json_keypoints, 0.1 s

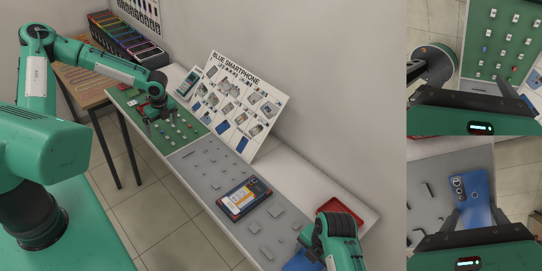R 573 -285 17, -1 0 -100, 1 -100 0, 75. L 486 387 86, 0 0 -100, 100 2 0, 110. Base. Camera 138 -329 839, 43 55 -71, 80 -61 1
{"right": {"points": [573.2, -284.4, 136.8, 572.1, -237.1, 16.7, 573.1, -332.1, 16.8]}, "left": {"points": [486.5, 387.3, 206.3, 551.1, 388.2, 86.0, 421.1, 386.0, 86.5]}, "base": [0.0, 0.0, 0.000]}

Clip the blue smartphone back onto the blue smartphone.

{"right": {"points": [573.3, -284.5, 138.9, 572.3, -240.1, 18.9, 573.3, -329.2, 19.0]}, "left": {"points": [486.5, 387.2, 206.3, 551.0, 388.1, 86.1, 421.1, 385.9, 86.5]}}
